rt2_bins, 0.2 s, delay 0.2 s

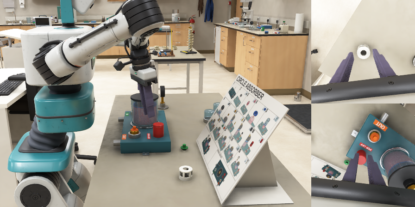R 333 -83 141, 14 5 -99, -30 95 1, 24. L 380 597 57, 0 0 -100, 64 -77 0, 54. Base. Camera 214 -1178 506, 12 95 -29, 99 -13 -1

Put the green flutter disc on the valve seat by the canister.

0 162 120 112 140 105 151 202 128 128 128 128 128 128 147 128 128 128
